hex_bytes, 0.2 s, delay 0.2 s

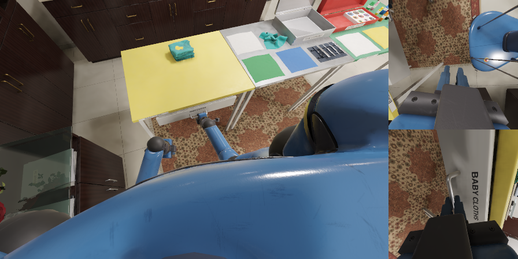R 33 906 525, -23 68 70, -22 -73 64, 10. L -129 799 234, 16 97 17, -1 18 -98, 19. Base. Camera 1637, 0 91 42, 100 1 0

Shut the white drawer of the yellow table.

7FC82A82E800800800FFF800800800800800800CBD800800800
